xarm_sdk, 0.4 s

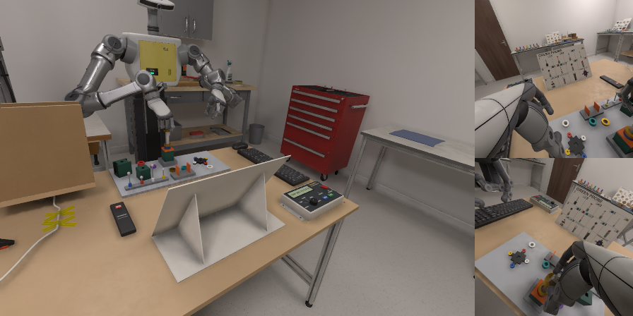R 562 -132 192, -21 16 -96, 97 17 -18, 14, tips 16 30 122, 18 70 123, 7 49 67, -11 47 60. L 597 80 244, 0 -41 -91, -100 0 0, 22, tips 15 -24 122, 17 -77 123, 7 -47 80, -11 -43 71. Base. Camera 1585 -525 557, -70 58 -42, 60 80 10
right.set_servo_cartesian([562.3, -131.8, 192.1, -169.2, -10.9, 98.0])
right.set_gripper_position(111)
right.move_thumb(16.3, 29.8, 122.3)
right.move_index(17.9, 70.1, 123.2)
right.move_middle(7.0, 48.9, 67.5)
right.move_ring(-11.0, 47.0, 60.1)
left.set_servo_cartesian([597.3, 79.9, 244.1, -179.9, -24.4, -90.0])
left.set_gripper_position(182)
left.move_thumb(15.3, -23.9, 122.5)
left.move_index(16.9, -77.4, 123.5)
left.move_middle(6.7, -47.1, 79.9)
left.move_ring(-10.6, -43.4, 71.3)
base.move(0.0, 0.0, 0.0)

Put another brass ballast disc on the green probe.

right.set_servo_cartesian([561.6, -130.9, 145.2, -168.8, -19.5, 96.1])
right.set_gripper_position(0)
right.move_thumb(15.3, 38.8, 119.3)
right.move_index(18.8, 63.2, 120.5)
right.move_middle(7.0, 48.1, 68.1)
right.move_ring(-11.0, 47.0, 60.2)
left.set_servo_cartesian([597.2, 79.6, 244.1, -179.9, -24.4, -90.0])
left.set_gripper_position(183)
left.move_thumb(14.8, -23.1, 122.5)
left.move_index(16.7, -77.5, 123.5)
left.move_middle(6.7, -47.9, 79.1)
left.move_ring(-10.7, -44.1, 70.7)
base.move(0.0, 0.1, 0.0)
